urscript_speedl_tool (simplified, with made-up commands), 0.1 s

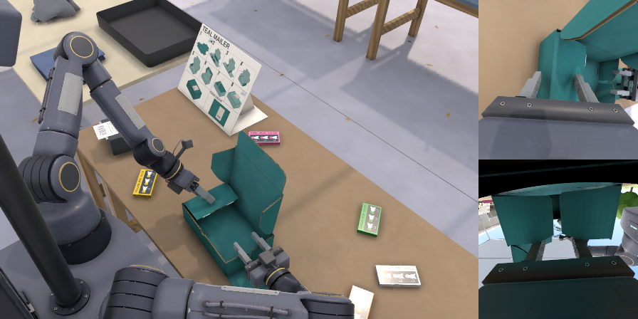R 17 1018 691, -56 6 83, -83 1 -56, 48. L -105 1022 856, 64 76 -9, 49 -50 -71, 62. Base. Camera 1098, 0 71 70, 100 0 0

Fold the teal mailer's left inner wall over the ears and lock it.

right: speedl(in_tool([0.000, 0.000, 0.000, 0.00, 0.00, 0.00]), a=5)
right: rq_move(142)
left: speedl(in_tool([0.000, 0.000, 0.000, 0.00, 0.00, 0.00]), a=5)
left: rq_move(111)
set_base([0.000, 0.000, 0.00])
